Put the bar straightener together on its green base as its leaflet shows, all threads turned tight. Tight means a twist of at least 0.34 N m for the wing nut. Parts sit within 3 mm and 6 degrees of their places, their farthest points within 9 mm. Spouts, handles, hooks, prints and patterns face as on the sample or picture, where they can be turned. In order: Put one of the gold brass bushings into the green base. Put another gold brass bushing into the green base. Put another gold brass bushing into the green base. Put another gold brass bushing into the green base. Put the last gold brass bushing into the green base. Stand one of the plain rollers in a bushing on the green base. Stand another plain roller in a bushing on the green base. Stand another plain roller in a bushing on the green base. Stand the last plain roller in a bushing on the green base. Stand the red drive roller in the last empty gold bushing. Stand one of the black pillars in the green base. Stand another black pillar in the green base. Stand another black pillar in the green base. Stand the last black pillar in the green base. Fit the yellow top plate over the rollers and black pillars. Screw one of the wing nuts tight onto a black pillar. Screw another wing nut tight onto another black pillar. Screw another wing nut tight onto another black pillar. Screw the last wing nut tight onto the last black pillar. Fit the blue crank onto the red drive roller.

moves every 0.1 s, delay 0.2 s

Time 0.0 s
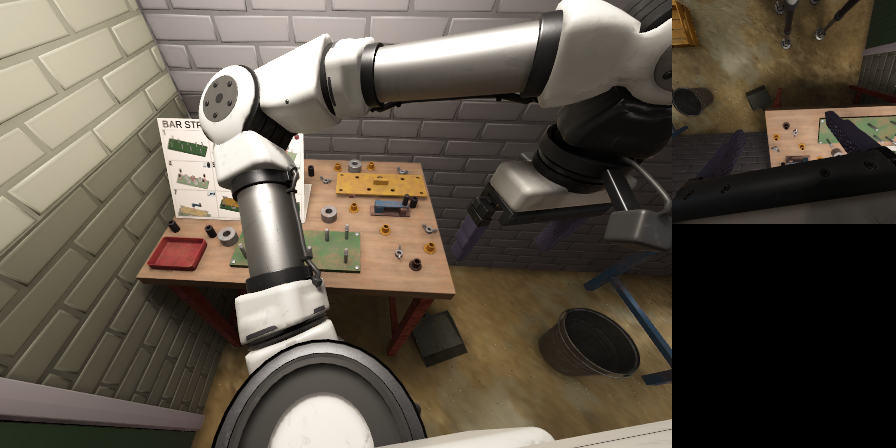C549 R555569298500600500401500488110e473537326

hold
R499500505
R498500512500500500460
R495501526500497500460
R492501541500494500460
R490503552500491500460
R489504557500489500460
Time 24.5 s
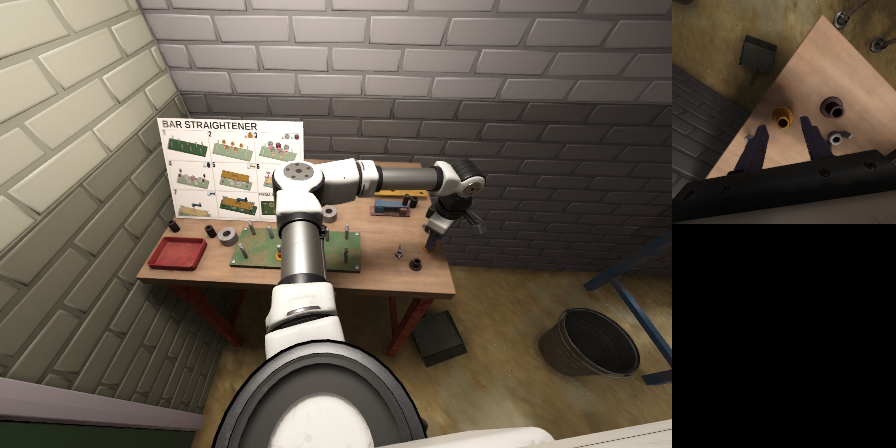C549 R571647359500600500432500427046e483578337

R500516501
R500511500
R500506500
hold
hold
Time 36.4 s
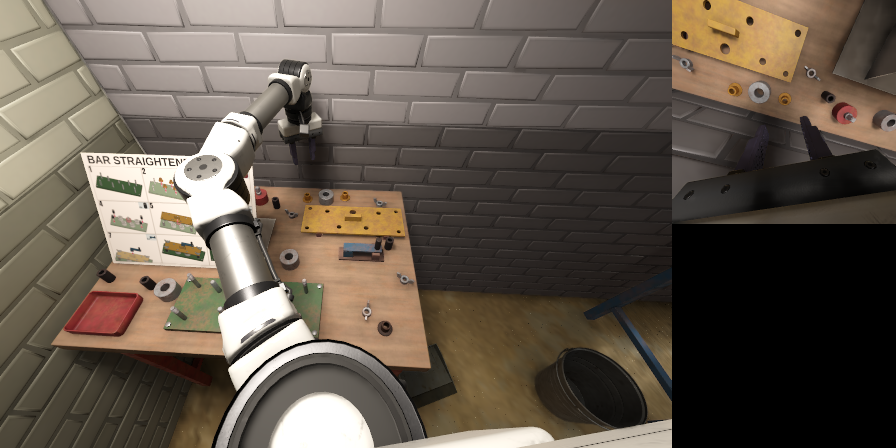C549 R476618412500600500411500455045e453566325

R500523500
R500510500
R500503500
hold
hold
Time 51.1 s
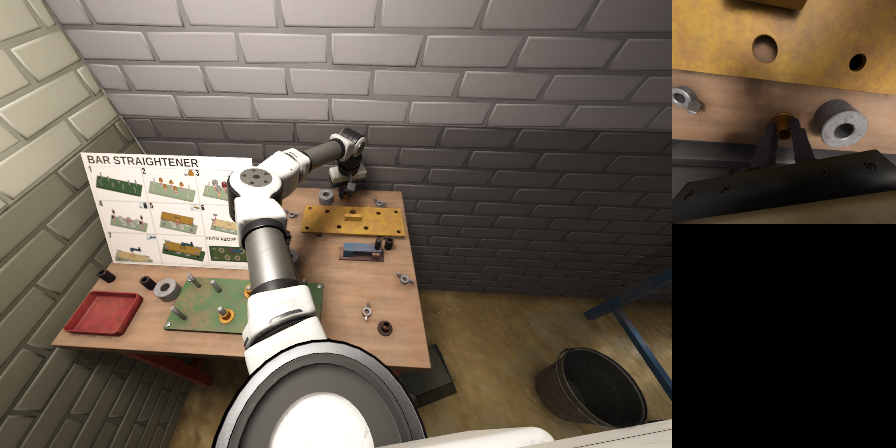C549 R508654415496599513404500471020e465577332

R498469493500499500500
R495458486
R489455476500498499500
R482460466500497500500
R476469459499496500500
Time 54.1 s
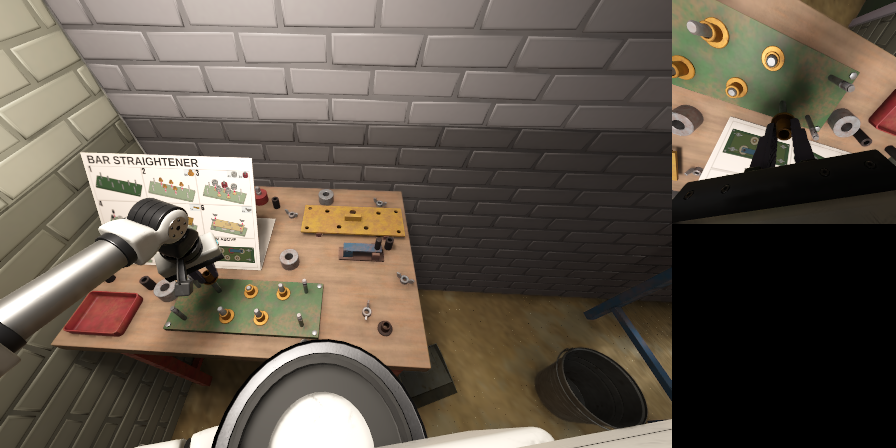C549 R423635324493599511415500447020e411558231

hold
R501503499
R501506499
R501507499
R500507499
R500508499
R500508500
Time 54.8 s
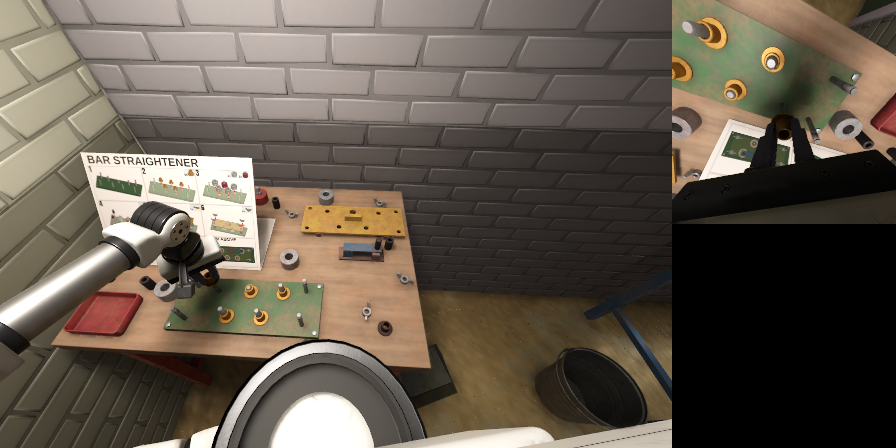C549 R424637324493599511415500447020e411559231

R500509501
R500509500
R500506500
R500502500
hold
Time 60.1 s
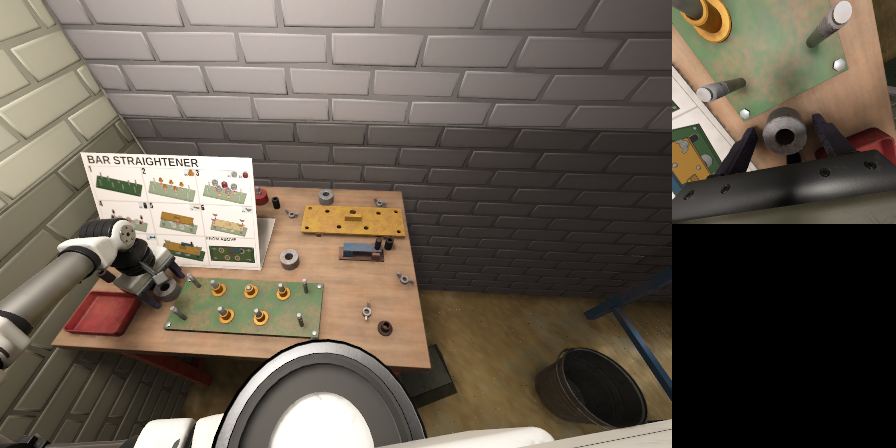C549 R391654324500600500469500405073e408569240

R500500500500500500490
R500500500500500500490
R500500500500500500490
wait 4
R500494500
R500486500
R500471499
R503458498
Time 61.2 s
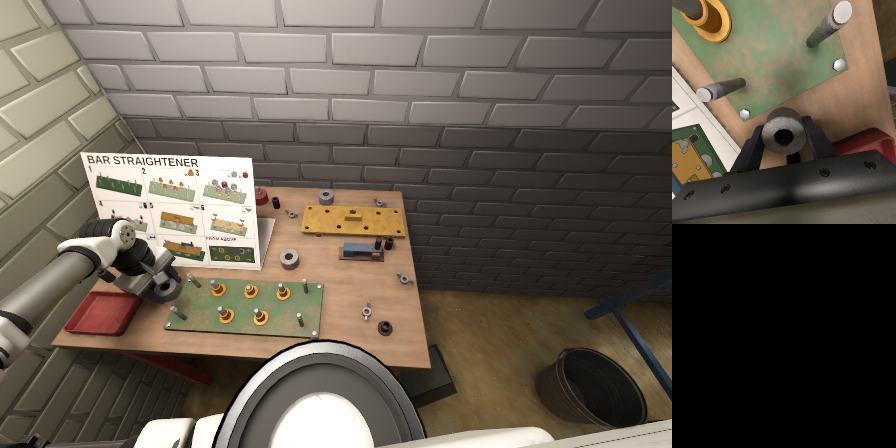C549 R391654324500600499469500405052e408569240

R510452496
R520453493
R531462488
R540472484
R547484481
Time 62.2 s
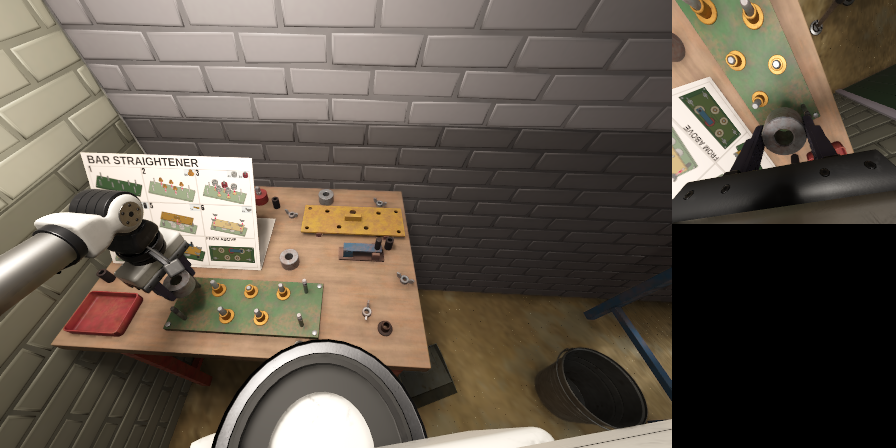C549 R417627313500600500469500405052e414549225

R524518490
R512515495
R504508498
hold
hold
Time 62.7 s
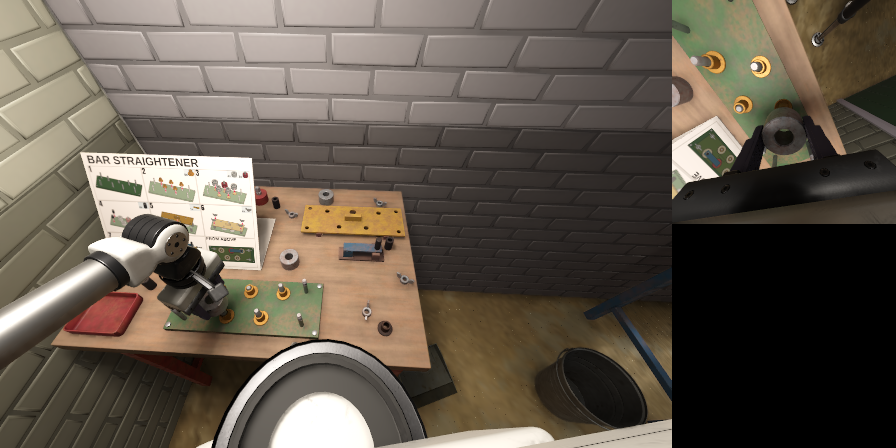C549 R433634307500600500469500405052e415550222

R500505501500500499504
R500511501
R500517501
R499518501
R500515500
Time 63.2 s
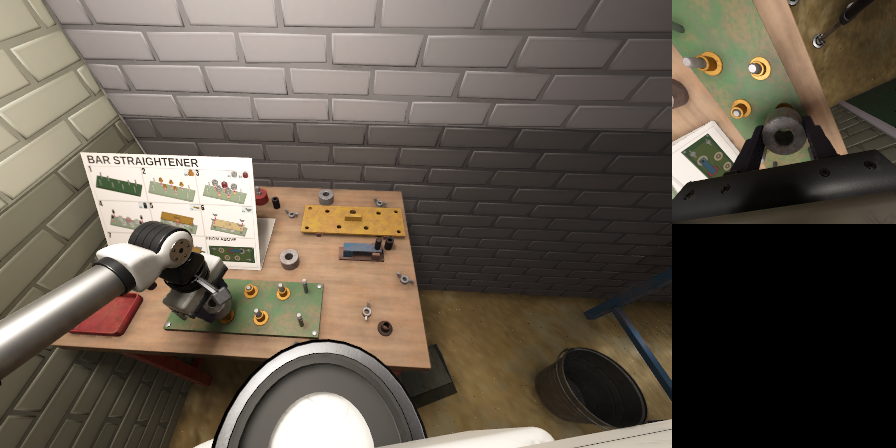C549 R434638307501600500469500405052e414552223

R500510500e497510500
R500508500e498508501
R500508500
R500510500
R500510500
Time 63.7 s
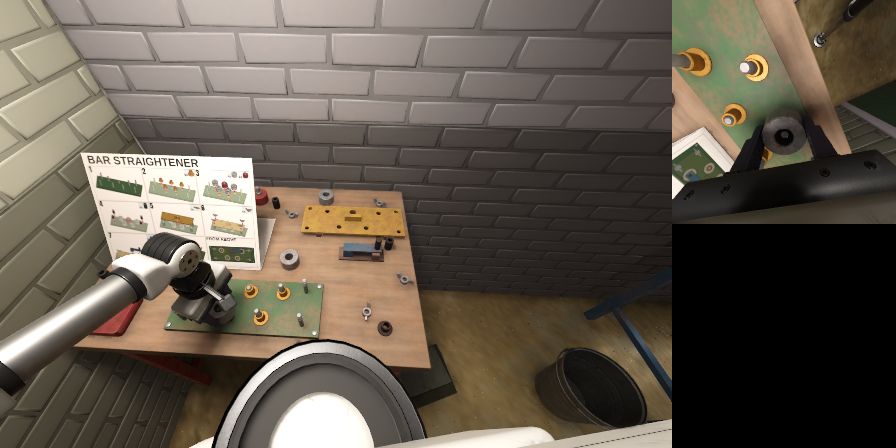C549 R433645307501600500469500405052e412557224

R500508500
R500505500
R500502500
hold
hold
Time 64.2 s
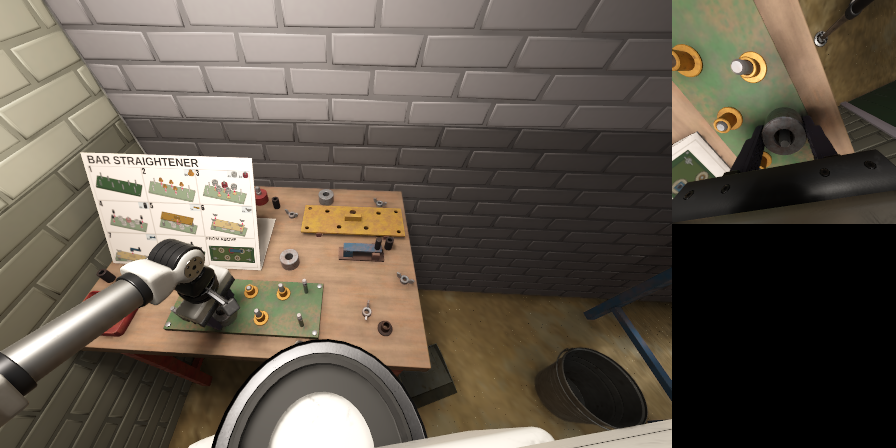C549 R433649307501600500469500405052e412559225

R500502500500500500511
hold
hold
hold
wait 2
R500496500
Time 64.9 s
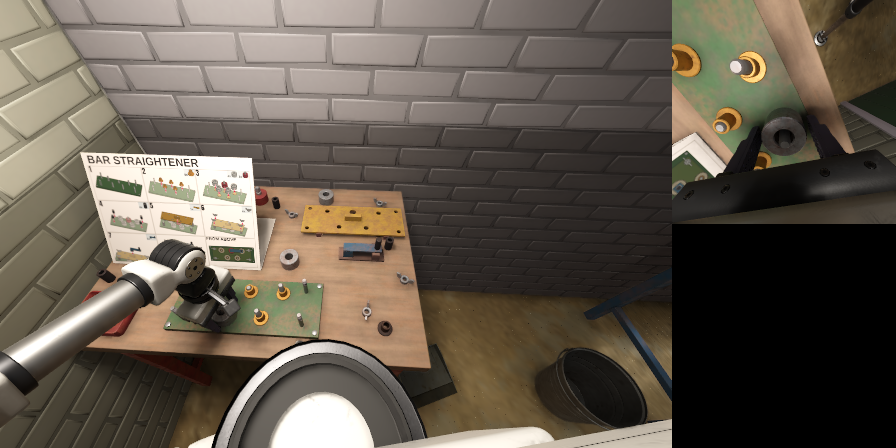C549 R433650307501600500469500405063e412559226

R500489500
R501479500
R501469501
R507466509500500500514
R517470521
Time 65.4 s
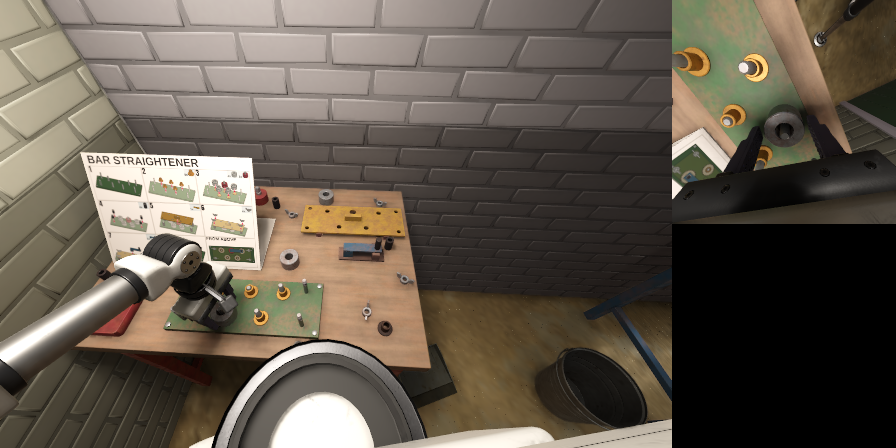C549 R434644307501600500469500405063e412557225

R527479532
R533487540
R535494543
R537498544
R537503543
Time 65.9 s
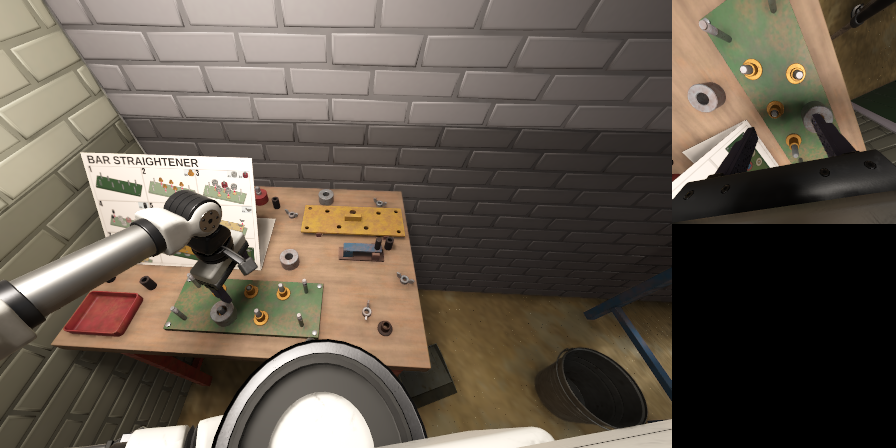C549 R445632321501600500469500405077e412550238

R536507543
R533514540
R528522534
R520526524
R510523512501500501500
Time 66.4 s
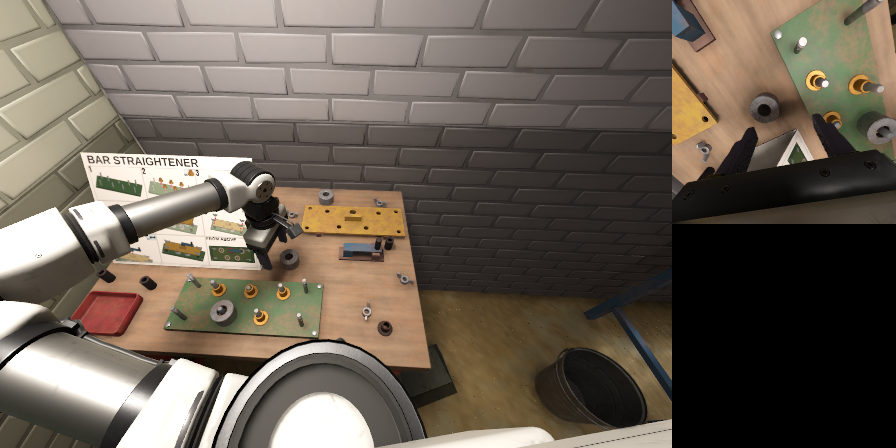C549 R464637344501600499469500405077e414554273

R504515504
hold
R500502500
hold
hold
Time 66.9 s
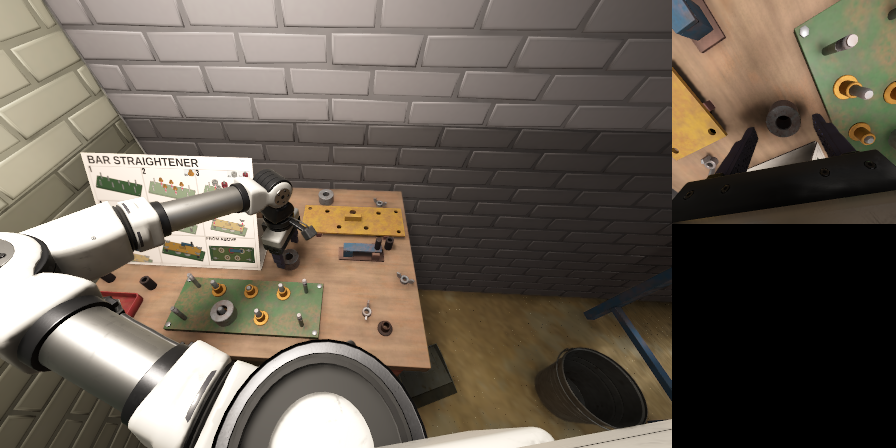C549 R467644347500600500469500405077e415558279

R500504501
R500510501
R500518501
R500522501
R500519500
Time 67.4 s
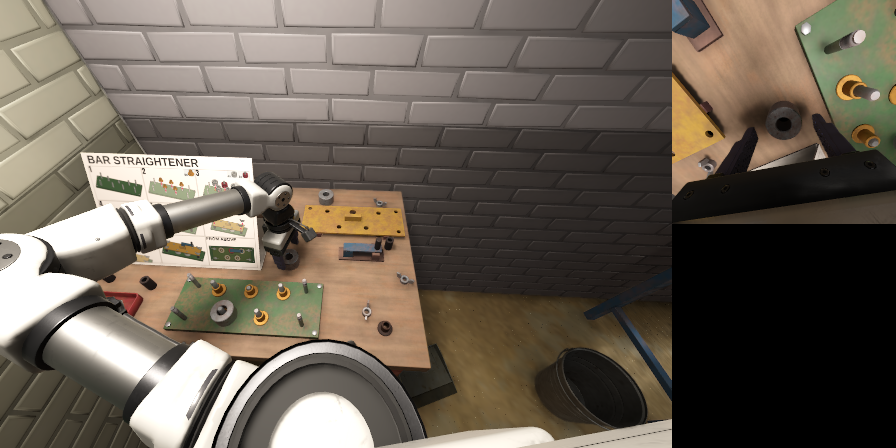C549 R467648348500600500469500405077e415560280

R499513500
R500507500
hold
R500500500
R500499500500500500460
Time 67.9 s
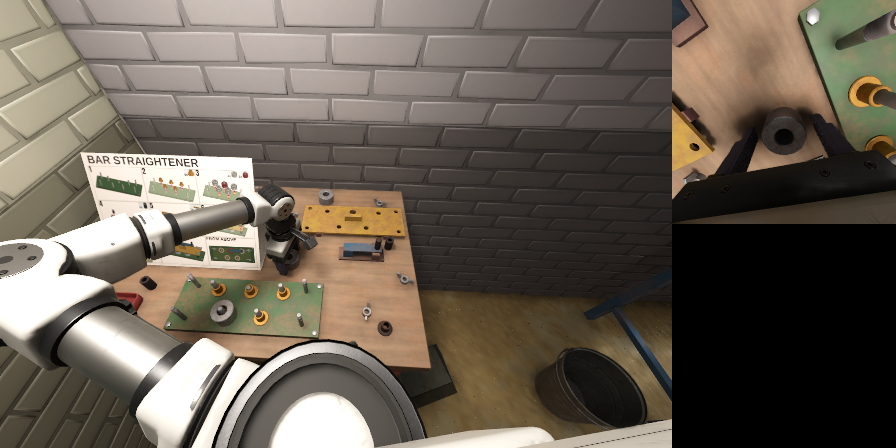C549 R467654348500600500469500405077e415563282

R500500500500500500460
R500500500500500500460
hold
hold
R500500500500500500460
R500500500500500500490
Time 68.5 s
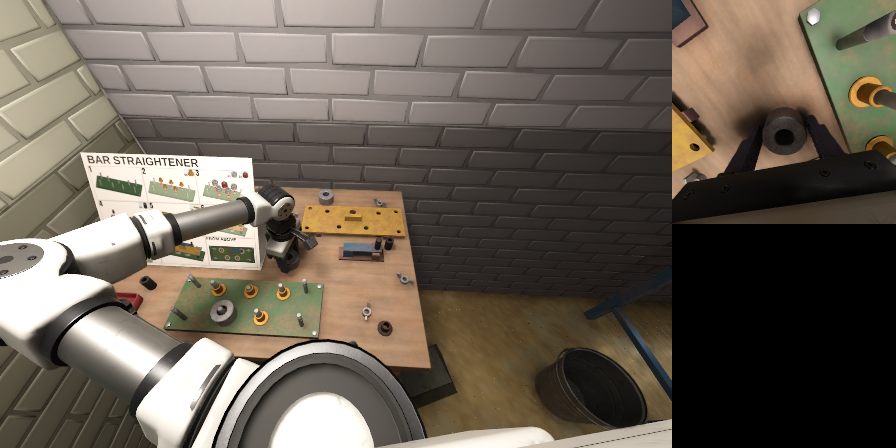C549 R467654348500600500469500405054e415563282

R500500500500500500490
R500500500500500500490
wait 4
R500494500
R499485500
R499471499
R500459495
R500453487
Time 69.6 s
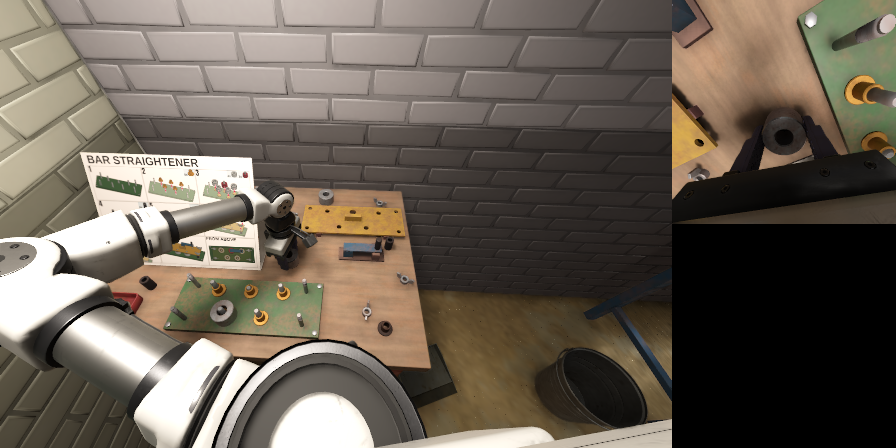C549 R467650348500600500469500405052e415562281

R499456478
R498469467
R498483458
R498496454
R498505457
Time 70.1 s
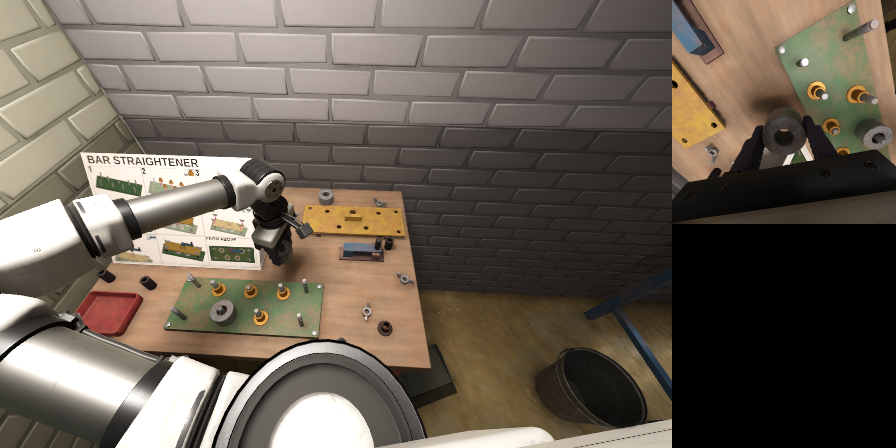C549 R466631337500600500469500405052e414550269

R499510470
R500511484
R500507495
hold
hold
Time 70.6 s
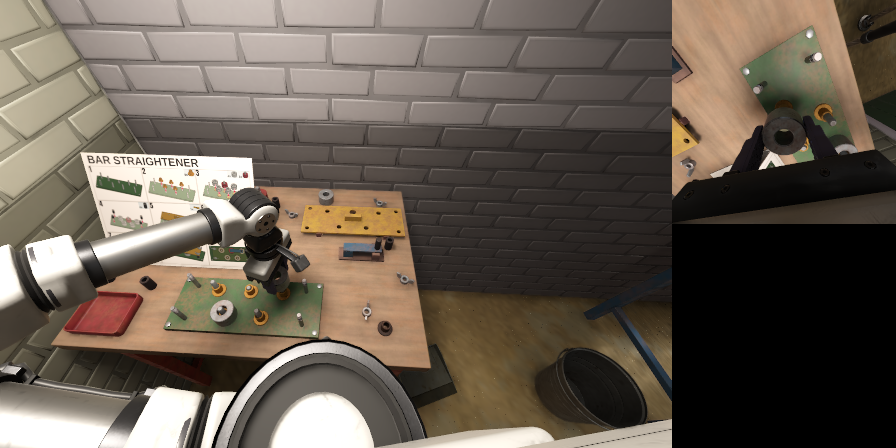C549 R466634322500600500469500405052e412549254

hold
R501505500500500499504
R501511501
R501517501
R501518501
R500515500
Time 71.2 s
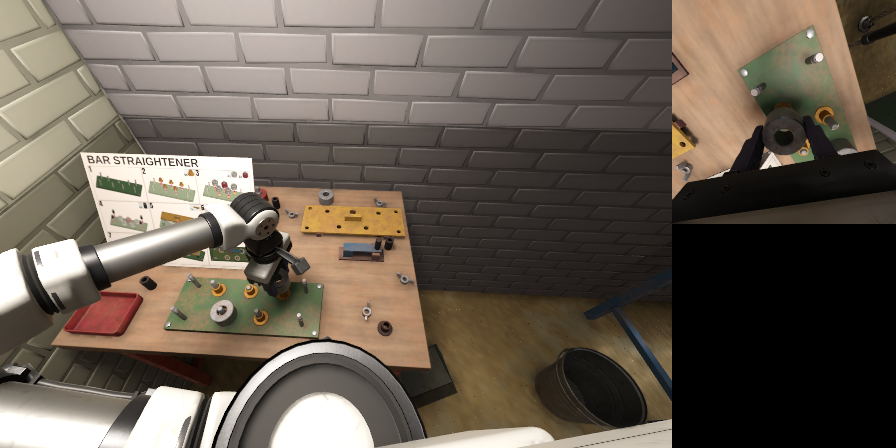C549 R466637322501600500469500405052e411550255

R500510500
R500508500
R500508500
R500510500
R500510500
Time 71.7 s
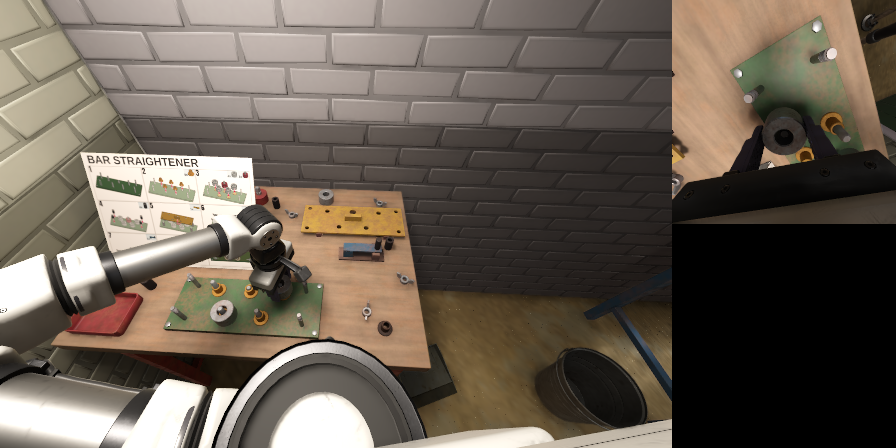C549 R466645322501600500469500405052e410554258

R500509500
R500505500
hold
R500500499
hold
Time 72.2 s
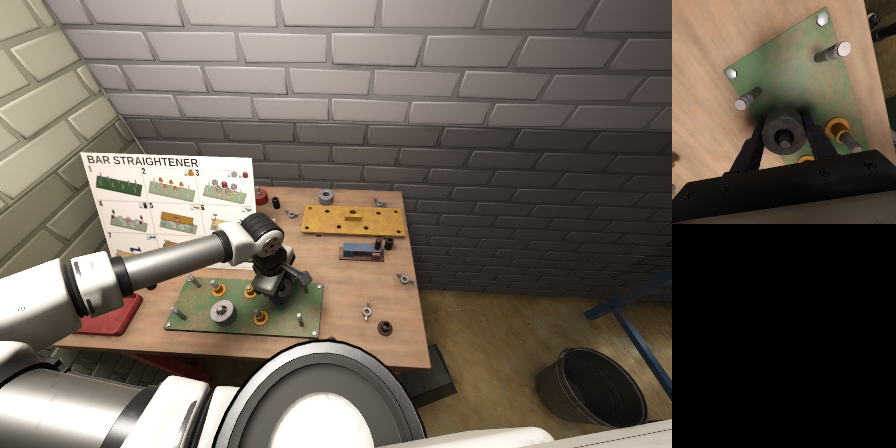C549 R466649322501600500469500405052e410557259

hold
R500501500500500500511
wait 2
R500501500
R500499500
R500493500
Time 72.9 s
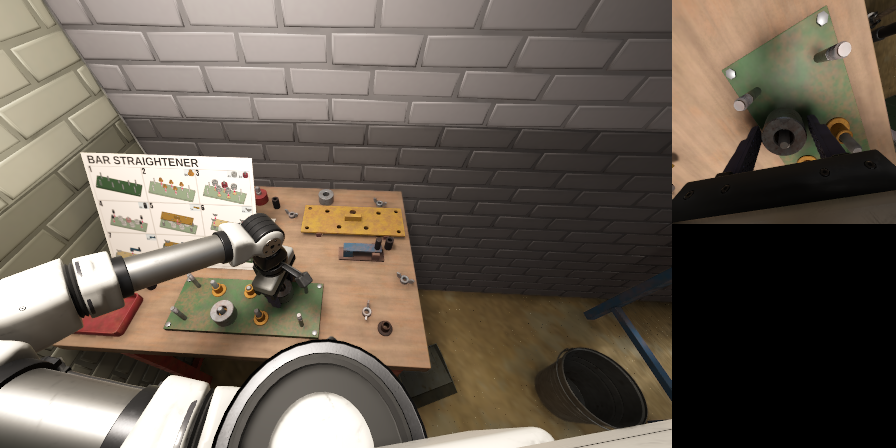C549 R466650322501600500469500405063e410557259

R500485500
R501476503
R502470508500501500513
R506472523500504500500
R511478538500507500500
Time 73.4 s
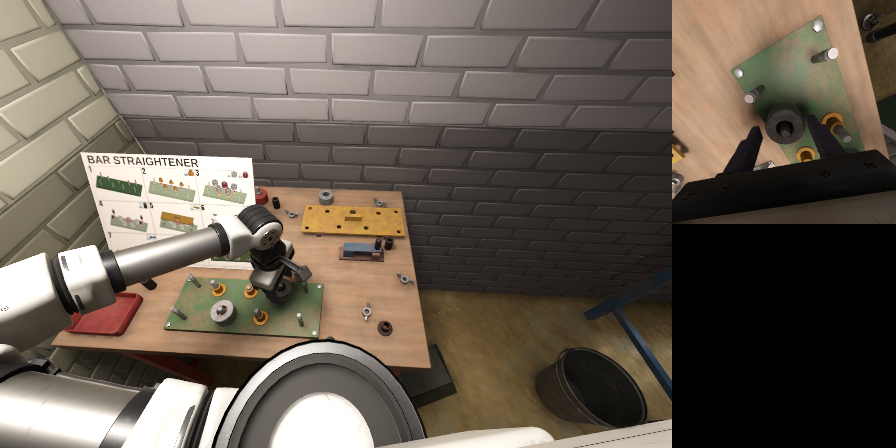C549 R466642323501600500469500405063e411554258

R515486549500511500500
R515491554500512500500
R516494555500513500500
R516496556500513500500
R516498556500514500500
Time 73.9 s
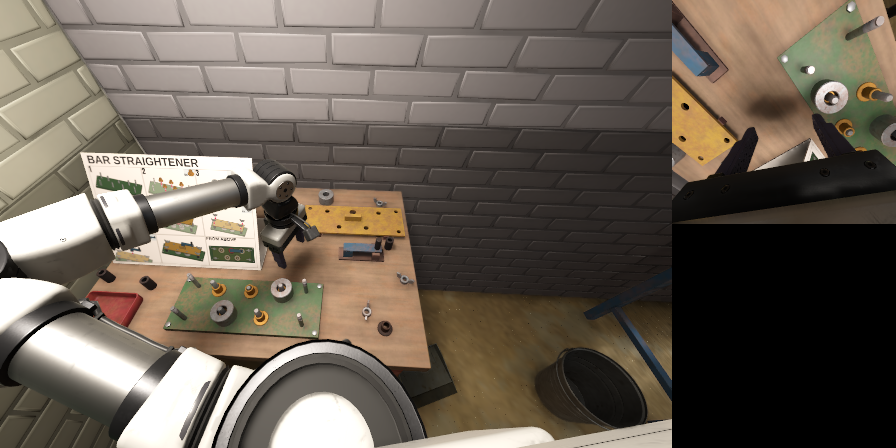C549 R472633344501600500455500411076e415552275

R516500556501514500500
R516500556501513500500
R516501556501513501500
R516502557501513501500
R516504556501513500500
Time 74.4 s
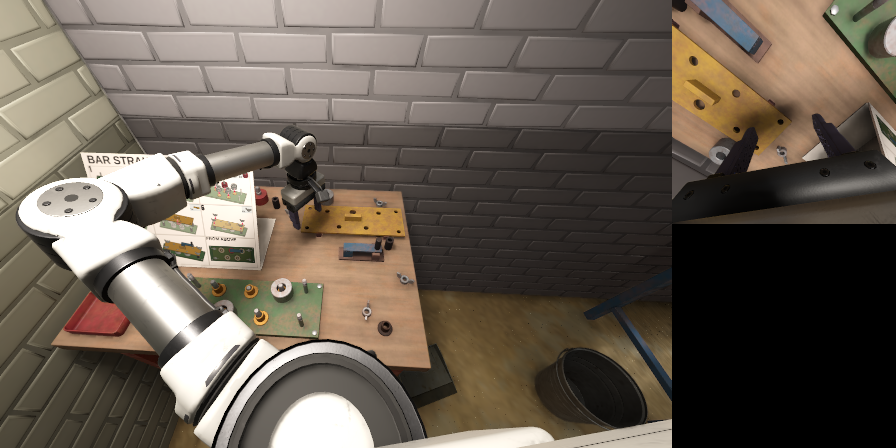C549 R481633372501600499435500424076e426557299

R515507556501513500500
R515510555501513500500
R514516551501512501500
R512520544501509501500
R507521529501506500500
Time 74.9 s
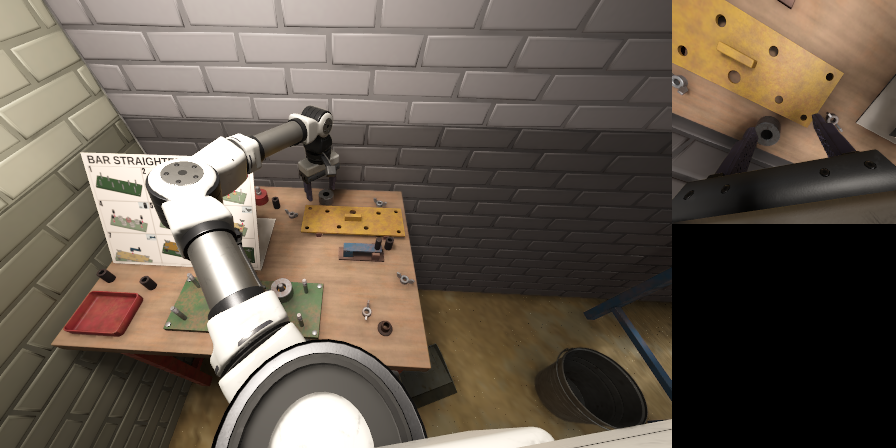C549 R489636400501600499419500441076e445565320

R502518515
R499511505
hold
hold
hold
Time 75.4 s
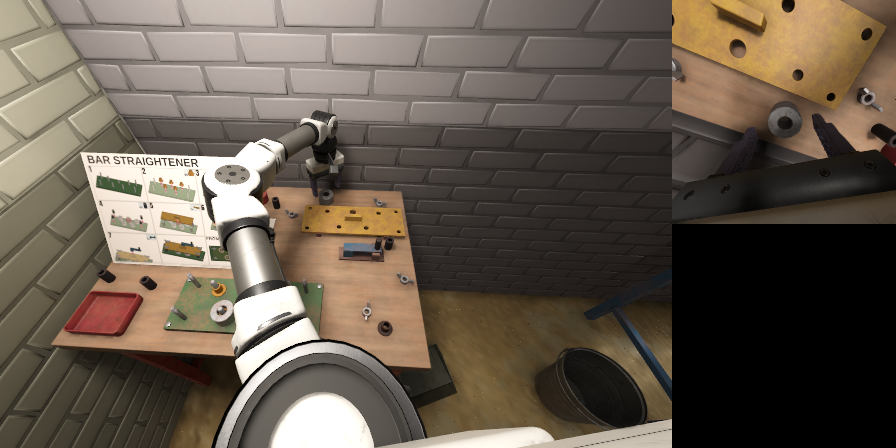C549 R492644411501600499415500447076e458573329

R499505501
R498511502501500501500
R498519502
R499522501
R500520500
R500514500
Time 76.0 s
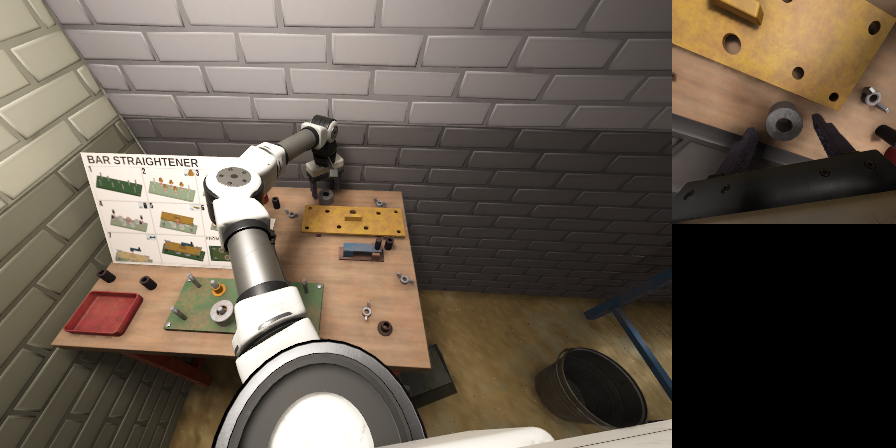C549 R492648411500600500415500447076e458575329

R500507500
hold
hold
R500500500500500500460
R500500500500500500460
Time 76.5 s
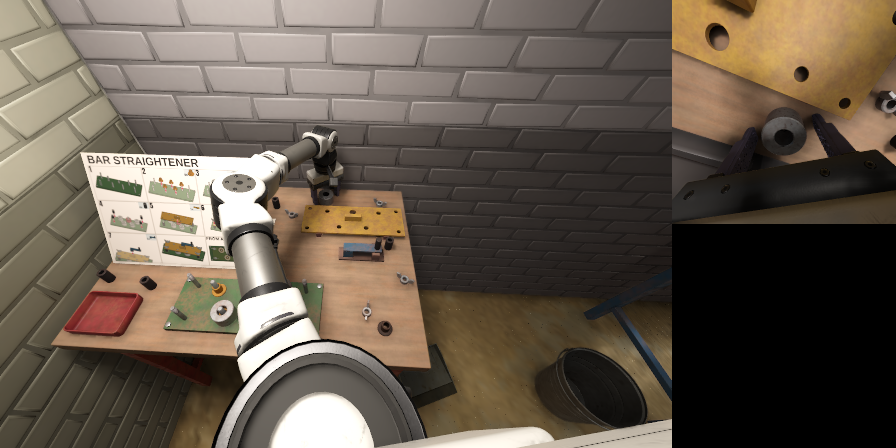C549 R492654411500600500415500447076e458578329

R500500500500500500460
R500499500500500500460
R500499500500500500460
R500499500500500499490
R500499500500500499490
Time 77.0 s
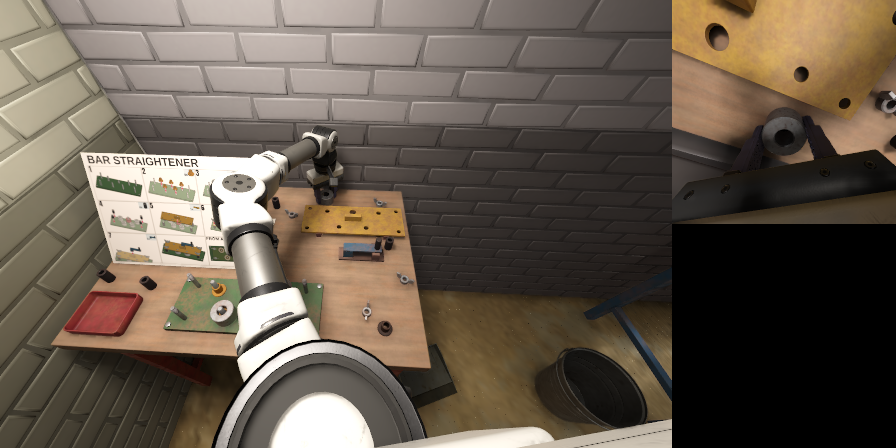C549 R492654411500600500415500447052e458578329

R500500500500500500490
hold
hold
hold
hold
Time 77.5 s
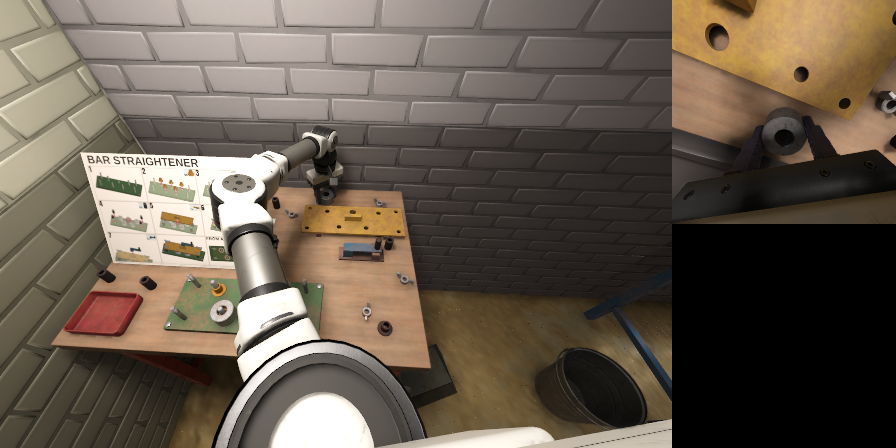C549 R492654411500600500415500447052e458578329

R500492500
R500483499
R498467496
R495455489
R490451478
R486456467
R481467457
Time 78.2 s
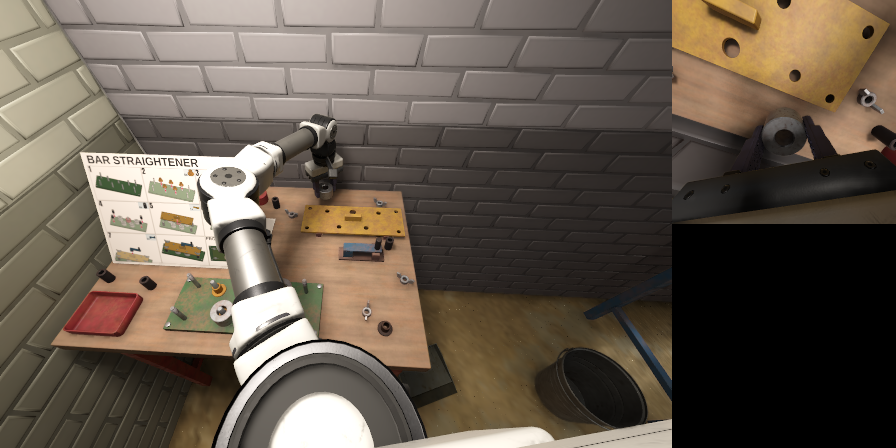C549 R491643409500600500415500447052e455572327

R479476451
R477484447
R477489446
R477495445
R477498445
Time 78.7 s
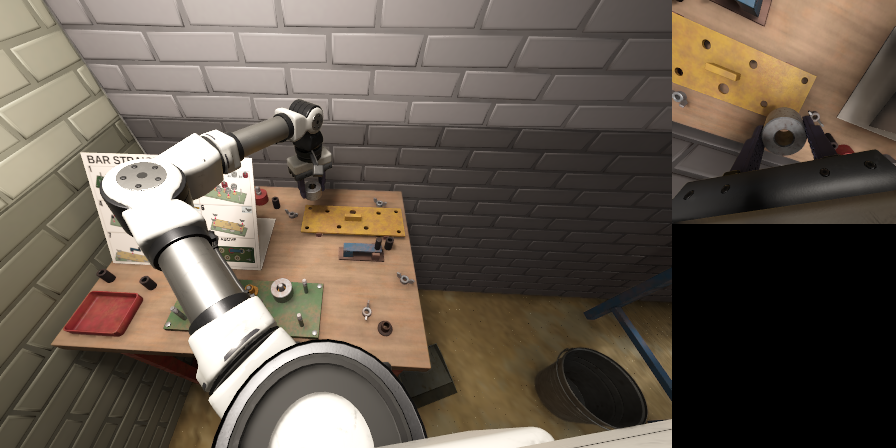C549 R482627388500600501415501447052e435559311

R476499445
R474499446
R472499447
R470500449
R467500451
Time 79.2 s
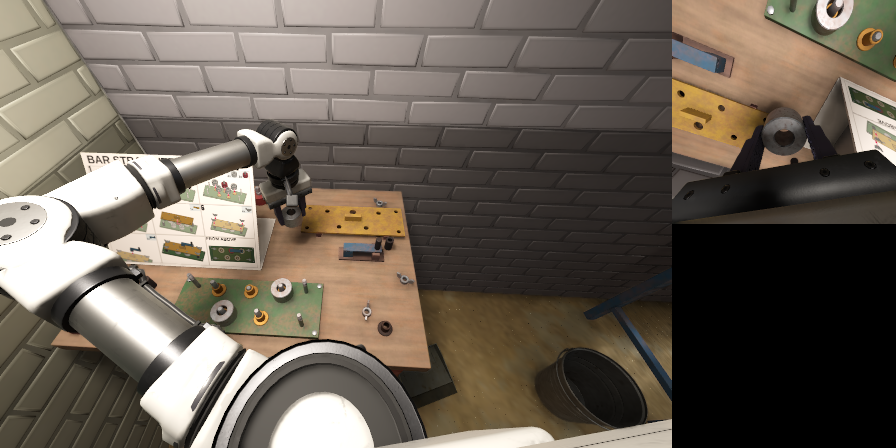C549 R469626361500600501415501447052e419555286

R464500454
R459499458
R455500463
R450501471
R448503478
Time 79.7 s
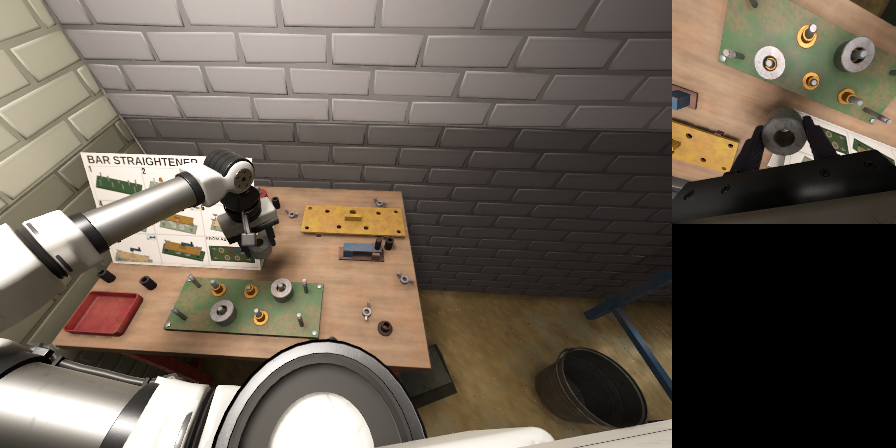C549 R452626337500600501415501447052e411553257

R450510484
R457517487
R473520492
R488517496
R497510499
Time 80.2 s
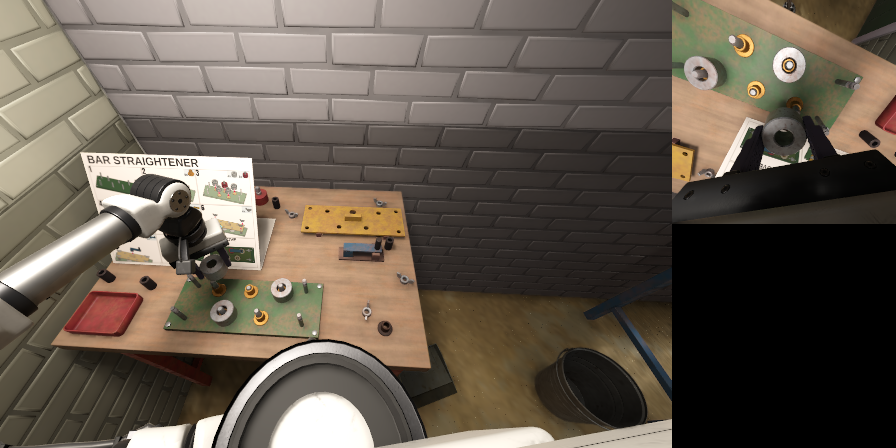C549 R427630326501600500415501447052e410558238

hold
hold
hold
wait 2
R501498501
hold
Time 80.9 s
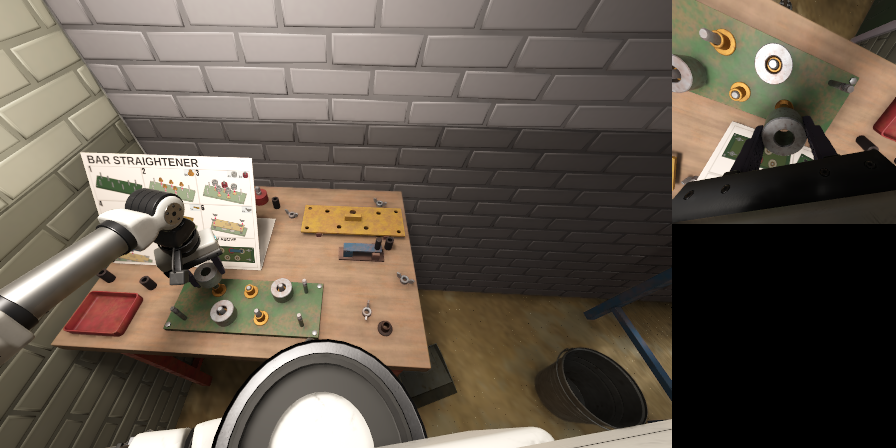C549 R424635325500600500415500447052e409560237

R501499500
hold
hold
R500504498500500500504
R499509497
R499515497
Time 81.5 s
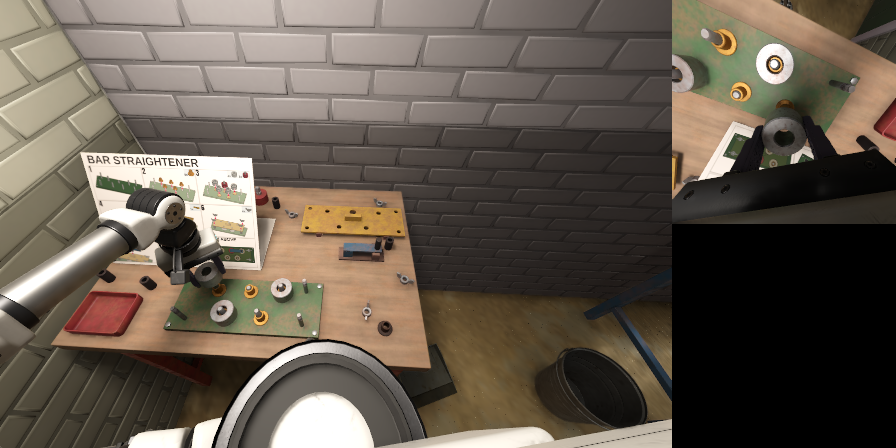C549 R424635325500600500415500447052e409560237

R500518499
R501516500
R500511500
R500508499
R500508499
